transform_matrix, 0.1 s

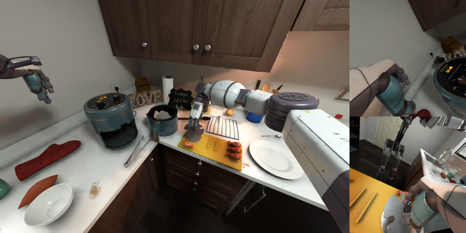R 749 -139 1020, 0 -1 -100, -81 59 -1, 21, tips 22 37 153, 34 76 154, 9 79 154. L 599 550 1330, 22 13 -97, -82 -51 -25, 49, tips 22 -23 153, 30 -93 154, 6 -93 154. Base. Head 0 36. Camera 139 0 1547, 81 0 -59, 0 -100 0
right matrix: -0.590 -0.808 0.004 0.749 -0.807 0.590 -0.014 -0.139 0.009 -0.011 -1.000 1.020; gripper: 0.021; thumb: 0.022 0.037 0.153; index: 0.034 0.076 0.154; middle: 0.009 0.079 0.154
left matrix: 0.525 -0.824 0.215 0.599 -0.851 -0.508 0.131 0.550 0.001 -0.252 -0.968 1.330; gripper: 0.049; thumb: 0.022 -0.023 0.153; index: 0.030 -0.093 0.154; middle: 0.006 -0.093 0.154
base: 0.000 0.000 0.000
head: 0.001 0.628

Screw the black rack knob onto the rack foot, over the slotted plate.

right matrix: -0.915 -0.404 0.001 0.748 -0.404 0.915 0.003 -0.138 -0.002 0.002 -1.000 1.020; gripper: 0.020; thumb: 0.022 0.035 0.153; index: 0.034 0.072 0.154; middle: 0.009 0.081 0.154
left matrix: 0.526 -0.822 0.215 0.599 -0.850 -0.509 0.133 0.550 0.000 -0.253 -0.967 1.330; middle: 0.006 -0.093 0.155
